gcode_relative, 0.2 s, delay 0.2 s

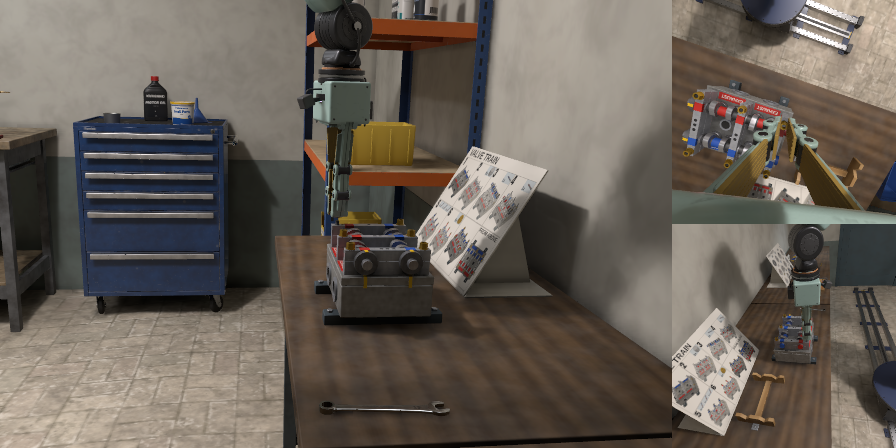R 312 -702 182, 0 0 -100, 98 18 0, 12. Base. Camera -879 -543 427, 96 -13 -23, -12 -99 3

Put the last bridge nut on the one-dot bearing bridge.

G91 G1 X0.0 Y-0.1 Z-5.2 A0.0 B0.0 C0.0 S0.1
